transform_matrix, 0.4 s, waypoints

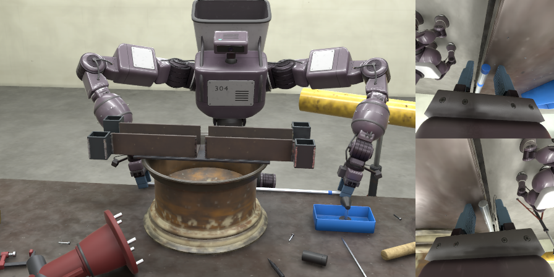R 532 -337 816, 2 23 -97, -100 8 0, 41. L 593 422 816, 0 -25 -97, 100 -7 1, 42. Camera 2212 -42 1658, -93 -3 -36, -3 100 0
right matrix: -0.075 -0.997 0.023 0.532 -0.970 0.078 0.230 -0.337 -0.232 -0.005 -0.973 0.816; gripper: 0.041
left matrix: 0.070 0.998 -0.005 0.593 0.967 -0.069 -0.246 0.422 -0.246 0.013 -0.969 0.816; gripper: 0.042

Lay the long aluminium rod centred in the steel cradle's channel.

right matrix: -0.081 -0.997 0.019 0.533 -0.967 0.083 0.240 -0.337 -0.241 0.001 -0.971 0.815; gripper: 0.002
left matrix: 0.076 0.997 -0.019 0.593 0.968 -0.078 -0.241 0.422 -0.241 0.000 -0.970 0.814; gripper: 0.000
